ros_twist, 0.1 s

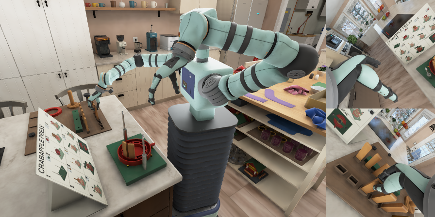R 607 -193 96, 0 0 -100, 96 28 0, 5, tips 14 31 105, 19 49 105, 4 48 105. L 311 391 423, 0 0 -100, -91 -42 0, 81, tips 13 10 103, 18 -89 104, 3 -90 105. Base. Camera 433 847 644, -22 -84 -49, -97 24 1

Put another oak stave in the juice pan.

right_twist: {linear: {x: 0.000, y: 0.000, z: 0.000}, angular: {x: 0.00, y: 0.00, z: 0.00}}
right_gripper: {position: 0.000}
right_thumb: {thumb_x: 0.000, thumb_y: 0.000, thumb_z: 0.000}
right_index: {index_x: 0.000, index_y: 0.000, index_z: 0.000}
right_middle: {middle_x: 0.000, middle_y: 0.000, middle_z: 0.000}
left_twist: {linear: {x: 0.000, y: 0.000, z: 0.000}, angular: {x: 0.00, y: 0.00, z: 0.00}}
left_gripper: {position: 0.081}
left_thumb: {thumb_x: 0.000, thumb_y: 0.000, thumb_z: 0.000}
left_index: {index_x: 0.000, index_y: 0.000, index_z: 0.000}
left_middle: {middle_x: 0.000, middle_y: 0.000, middle_z: 0.000}
cmd_vel: {linear: {x: 0.000, y: 0.000}, angular: {z: 0.00}}
